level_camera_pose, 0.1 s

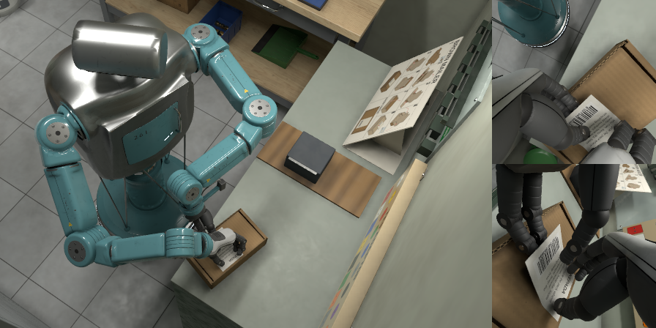R 52 1282 388, 28 92 -27, 75 -4 66, 40, tips 14 20 124, 21 74 125, 4 75 125. L 11 1270 433, 54 57 -62, 35 -82 -44, 14, tips 15 -32 124, 21 -62 126, 5 -61 125. Base. Camera 2209, 7 88 47, 100 -8 0
R513821347528592473575496566040t500500500i500500500m500500500 L503818358554557438535418456014t500500500i500500500m500500500 B500500500

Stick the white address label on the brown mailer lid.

R513823347527593474575496566041t506501501i501504500 L503818359554557438535418455016i500499500m500496501
